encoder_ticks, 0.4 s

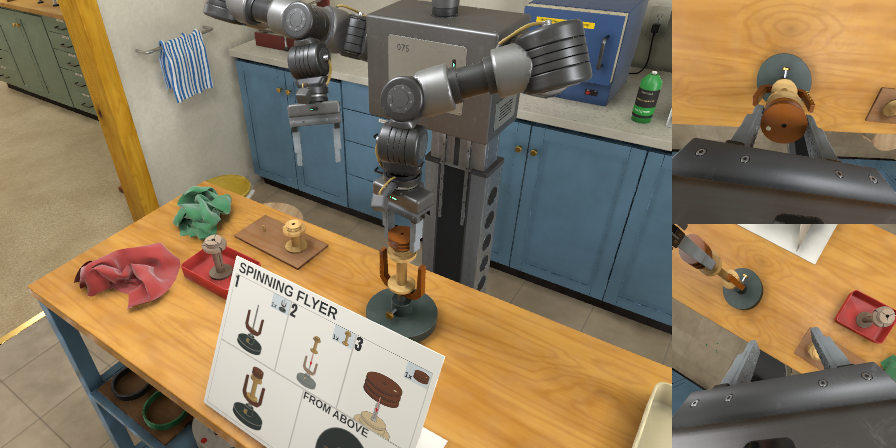R joints 117 22 -95 123 -67 1 -28, 479 -55 1159, 31 29 -91, 69 -72 0, 72. L joints 117 24 -118 102 -69 21 158, 532 199 1082, 0 0 -100, -14 -99 0, 55. Torso joints 798. Camera 1250 666 1736, -61 -54 -58, -63 77 -6
3374,2296,963,3452,1283,2061,1725,72,3376,2316,703,3205,1265,2283,3846,55,798

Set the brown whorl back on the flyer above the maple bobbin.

3374,2295,963,3450,1283,2062,1724,72,3406,2299,637,3212,1331,2296,3369,45,798
